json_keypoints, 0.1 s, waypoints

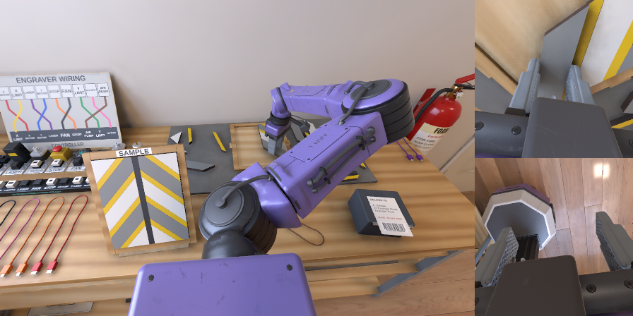R 377 -312 146, 0 0 -100, 0 -100 0, 94. L 241 672 45, 0 0 -100, 70 71 0, 33. Base. Head 86 45. Camera 56 82 592, 5 71 -71, 100 -7 0
{"right": {"points": [377.1, -311.8, 266.0, 377.1, -254.9, 146.0, 377.2, -368.9, 146.0]}, "left": {"points": [241.5, 672.2, 164.8, 259.7, 691.0, 44.7, 222.5, 653.1, 44.8]}, "base": [0.0, 0.0, 0.000], "head": [1.500, 0.785]}

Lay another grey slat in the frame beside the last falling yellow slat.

{"right": {"points": [377.1, -312.2, 265.8, 377.1, -255.3, 145.8, 377.1, -369.3, 145.9]}, "left": {"points": [241.5, 672.2, 159.6, 258.9, 690.3, 39.5, 223.5, 654.1, 39.6]}, "base": [-0.1, 0.0, 0.000], "head": [1.493, 0.786]}
